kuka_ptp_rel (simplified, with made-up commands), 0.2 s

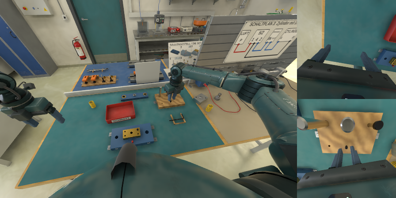R joints 78 40 -88 78 81 -82 24, 542 -245 59, 1 0 -100, 26 -97 0, 25. L joints 110 74 -115 109 -86 83 34, 410 369 151, 0 0 -100, 0 -100 0, 95. Torso joints 432. Base. Head -10 45. Camera 109 -14 520, 70 -12 -71, -17 -99 0

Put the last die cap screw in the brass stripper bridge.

R: PTP_REL {A1 -0.02, A2 0.02, A3 0.00, A4 0.24, A5 -0.04, A6 -0.01, A7 0.22}
